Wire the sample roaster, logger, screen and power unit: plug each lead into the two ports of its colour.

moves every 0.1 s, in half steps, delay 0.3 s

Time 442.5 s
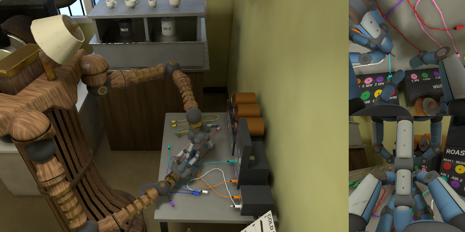C539 R519801529565493576557571458008t500482678i515500679m501510678r489501679e387805416 L531794543519596521426500567022t500521663i654500650m500479663r354500658e486717627

R544508480493534517500e601412443 L500432509e495468507
R549516482491540520500e599424477 L494454534497496501500e482482527
R555514484489544521500e595438508 L485480565497494503500e466496553
R560518487488548523500e590454539 L480502587493492506500e453512569
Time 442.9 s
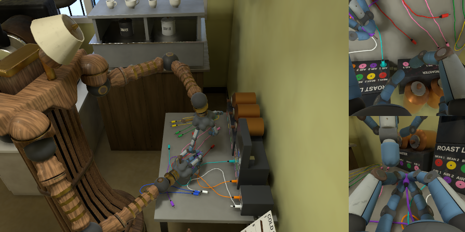C539 R524801527575498566547573450008t500482678i515500679m501510678r489501679e397796408 L536777550518596520426500567022t500521663i647500657m500479663r354500657e484707632

R565524487489554526500e552476531 L477520594492492508500e444526574
R566532489489554526500e577486594 L477530593493492506500e442530569
R561536494489554526500 L481530579494492504500e447528558
R546530498491544520500 L485522561496492505500e458524543
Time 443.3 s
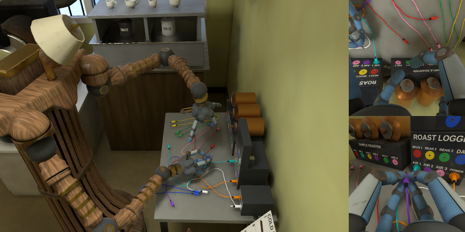C539 R538806522591515540517574435008t500482678i515500679m501510678r489501679e416783408 L534771562515597518423500564022t500521663i647500657m500479663r354500657e477705643

R527522499494530513500 L488514543496494505500e471518527
R514510497497518507500 L492506523e486510512
R503504499 Le496502505
hold
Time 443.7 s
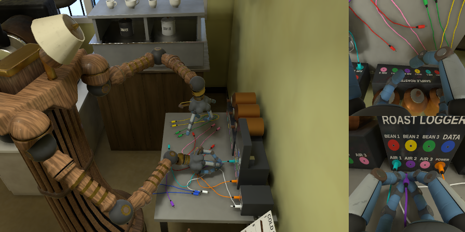C539 R551814520594533504479568430008t500482678i515500679m501510678r489501679e430780428 L530778580510599513419501559022t500521663i647500657m500479663r354500657e464711656

hold
Ri475499485m499481488
hold
R498498499t500512493i477499485m499482489r522499486
